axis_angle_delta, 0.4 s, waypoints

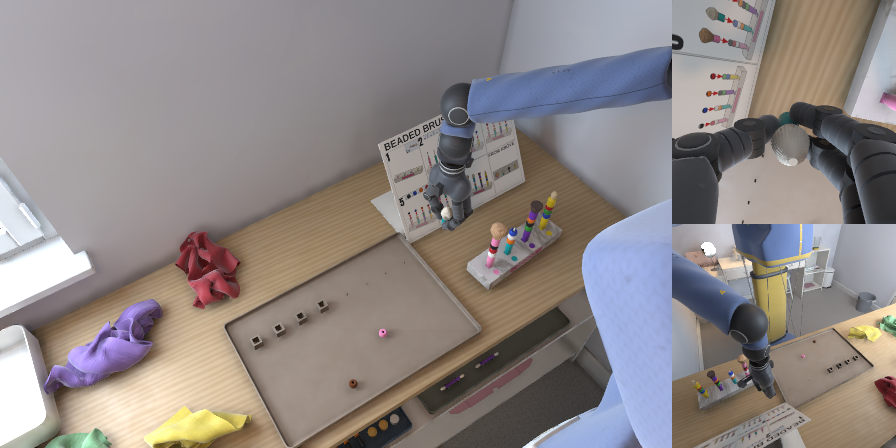R 686 -518 128, 0 0 -100, -100 -8 0, 7, tips 0 -15 176, 15 14 178, -15 16 178. Base. Camera 133 215 1258, 50 -36 -79, -64 -77 -6

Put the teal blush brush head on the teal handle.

position: -9.8 -7.2 5.3; rotation: -0.02 0.03 1.00 26.4; gripper: 0.0; thumb: 0.0 0.7 -0.3; index: 0.0 -0.5 -0.2; middle: 0.0 -0.6 -0.2
base: 0.0 0.0 0.0
